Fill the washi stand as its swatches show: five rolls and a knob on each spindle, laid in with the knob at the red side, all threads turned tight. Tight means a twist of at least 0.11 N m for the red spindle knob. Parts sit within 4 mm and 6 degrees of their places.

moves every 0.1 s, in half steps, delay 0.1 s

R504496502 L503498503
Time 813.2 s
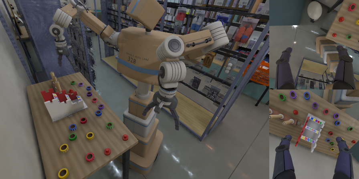C537 R392612448500600500588500452126t500426646i500574647e404531502 L531612342500600500413500548126t500575646i500426647e573535378

B500501503
L504498502 B500502509
R503498500 B499503519
B498505529
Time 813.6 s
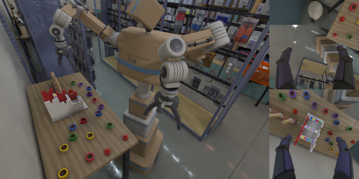C537 R393612446500600500588500453126t500426646i500574647e404531500 L533612342500600500412500547126t500575646i500426647e574535379

B498508538
B497510547
B497511555
B496512563
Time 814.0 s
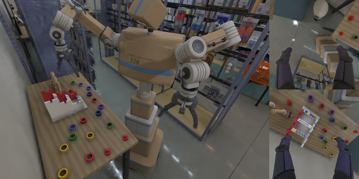C537 R401612430500600500593500464126t500426646i500574647e405531487 L553612343500600500407500536126t500575646i500426647e588535384

R503496503 B496513569
B495515574
B495515577
B495516580
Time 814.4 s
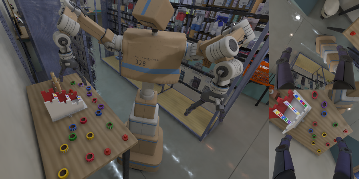C537 R419612405500600500599500484126t500426646i500574647e411531462 L585612351500600500401500516126t500575646i500426647e610535397

B494516585
B494517585
B494516584
B495516582
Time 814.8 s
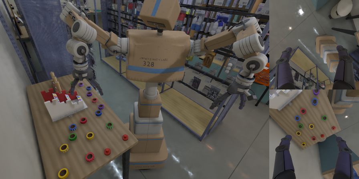C537 R446612380500600500600500508126t500426646i500574647e424531435 L620612369500600500400500492126t500575646i500426647e633535419

B495516580
B495515576
B496514571
B496512564
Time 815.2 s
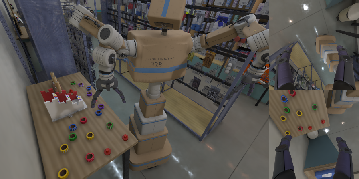C537 R477612364500600500595500531126t500426646i500574647e444531411 L649612393500600500405500469126t500575646i500426647e650535445

B496511556
B497510549
B498508541
B498506533
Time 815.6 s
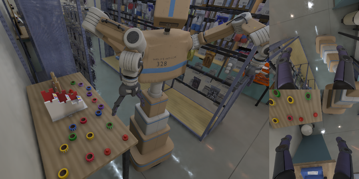C537 R500612357500600500589500546126t500426646i500574647e461531398 L665612413500600500411500454126t500575646i500426647e658535466

B499504522
B499503512
hold
hold
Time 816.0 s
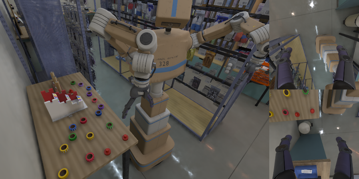C537 R508612355500600500586500551126t500426646i500574647e468531393 L671612421500600500414500449126t500575646i500426647e661535475

hold
hold
hold
hold
R485506507501496502500t500510500i500490500
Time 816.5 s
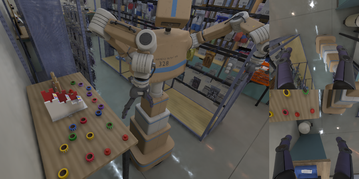C537 R508612355500600500586500551126t500426646i500574647e468531393 L670612420500600500414500450126t500575646i500426647e661535475

R467520507505490503500t500512500i500488500
R445534510508482506500t500511499i500489499e487510498
R428546511509476508500t500508499i500490499e487508500
R418552514511474509500t500506500i500489500
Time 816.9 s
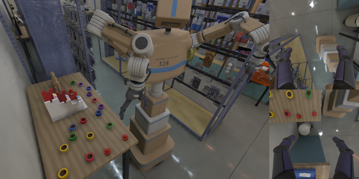C537 R502616356498600504582500557108t500438646i500562647e466533393 L670612420500600500414500450126t500575646i500426647e661535475

R414554515512474511500t500505500i500488500
R414554515510474512500t500505500i500488500
R414556515510472512500t500507500i500488500
R414556515509472514500t500508500i500495500
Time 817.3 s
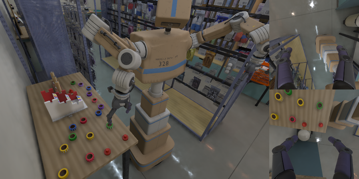C537 R484628359490599511570500571086t500445646i500548647e461537393 L670612420500600500414500450126t500575646i500426647e661535475

R414556515509472514500t500508500i500496500
R416554516509472514500t500508500
R416554516507472515500t500499500i500495500
R416554516506472516500t500508500i500480497
